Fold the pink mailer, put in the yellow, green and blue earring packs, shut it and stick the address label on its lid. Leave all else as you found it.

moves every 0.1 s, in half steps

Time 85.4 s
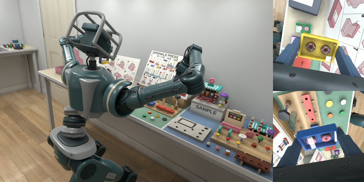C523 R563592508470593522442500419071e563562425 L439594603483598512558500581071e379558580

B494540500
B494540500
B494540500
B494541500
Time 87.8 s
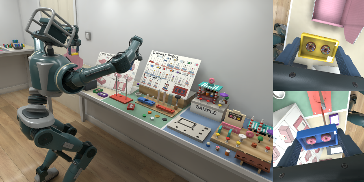C523 R486592563470593522441500419071e485562481 L362594659483598512558500581071e302558636

B497522499
B497521499
B497519500
B497518500
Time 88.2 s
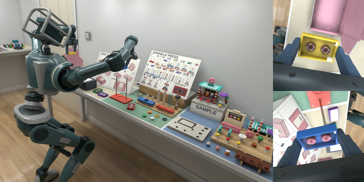C523 R479592568470593522441500419071e477562486 L355594664483598512558500581071e294558642

B498516500
B498514500
B498512500
B499510500
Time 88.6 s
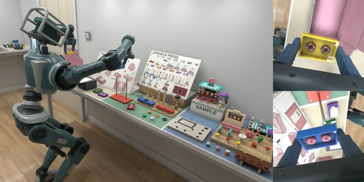C523 R474592572470593522441500419071e472562490 L350594668483598512559500581071e289558645

B499508500
B499506500
B499504500
B500503500
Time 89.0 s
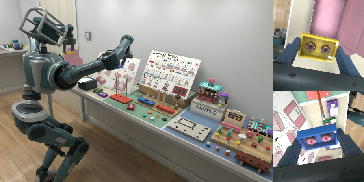C523 R472592573470593522441500419071e470562491 L348594669483598512559500581071e287558647

hold
hold
hold
L474536529e479542512
